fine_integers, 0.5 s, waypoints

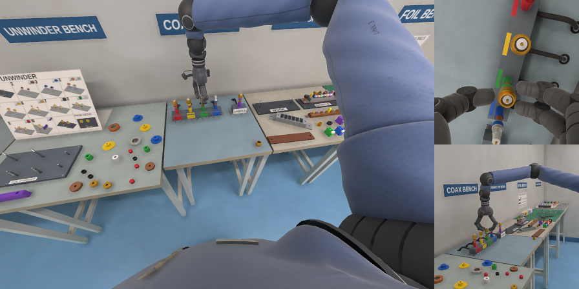R 835 -61 111, 0 0 -100, 99 17 0, 27, tips 0 -27 159, 15 22 160, -15 22 159. Base. Camera 133 -17 562, 63 -12 -77, -18 -98 0
83516,-6144,11133,-20281,-23982,-33,2710,0,-2731,15888,1517,2228,15982,-1517,2230,15913,0,0,0

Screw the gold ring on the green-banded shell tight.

83524,-6323,11316,-8194,-30269,-4,2773,0,-2575,15839,1517,2310,15980,-1517,2480,16018,-10,4,-3
